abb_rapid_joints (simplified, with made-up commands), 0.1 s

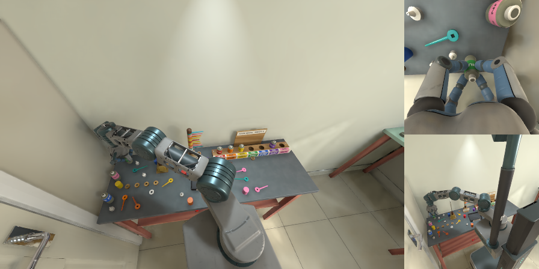R joints -16 -37 68 42 12 62 3, 593 478 68, 15 5 -99, 76 63 15, 28, tips 0 -23 157, 23 0 158, 0 24 157, -24 0 157. Torso joints 576. Base. Camera 18 145 788, 66 -16 -73, -23 -97 0
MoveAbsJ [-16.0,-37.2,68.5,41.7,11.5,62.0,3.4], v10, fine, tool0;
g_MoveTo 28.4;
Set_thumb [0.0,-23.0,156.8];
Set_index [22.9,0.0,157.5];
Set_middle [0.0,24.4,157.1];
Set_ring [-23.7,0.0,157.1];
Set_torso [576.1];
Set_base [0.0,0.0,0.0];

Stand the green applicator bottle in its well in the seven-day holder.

MoveAbsJ [-14.2,-39.6,65.1,44.1,12.1,63.0,3.5], v150, fine, tool0;
g_MoveTo 13.2;
Set_thumb [0.0,-17.8,154.8];
Set_index [12.8,0.0,153.4];
Set_middle [0.0,15.3,153.7];
Set_ring [-14.5,0.0,153.2];
